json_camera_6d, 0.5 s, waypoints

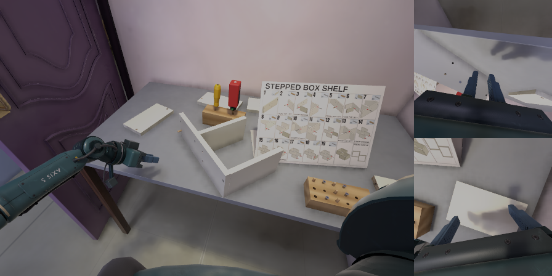R 676 148 585, -6 51 86, 97 -15 17, 110. L -190 71 671, 55 19 81, -78 -22 59, 23. Base. Head -22 42. Camera 579, 0 -74 -67
{"right": {"position": [0.676, 0.148, 0.585], "rotation": [-0.217, -0.845, 0.489, 0.974, -0.155, 0.165], "gripper": 0.110}, "left": {"position": [-0.190, 0.071, 0.671], "rotation": [-0.288, 0.957, -0.032, -0.781, -0.215, 0.586], "gripper": 0.023}, "base": [0.000, 0.000, 0.000], "head": [-0.382, 0.733]}

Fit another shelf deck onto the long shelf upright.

{"right": {"position": [0.675, 0.177, 0.619], "rotation": [-0.221, -0.841, 0.493, 0.974, -0.160, 0.163], "gripper": 0.110}, "left": {"position": [-0.190, 0.071, 0.671], "rotation": [-0.287, 0.958, -0.026, -0.782, -0.219, 0.584], "gripper": 0.023}, "base": [0.000, -0.001, 0.001], "head": [-0.382, 0.733]}
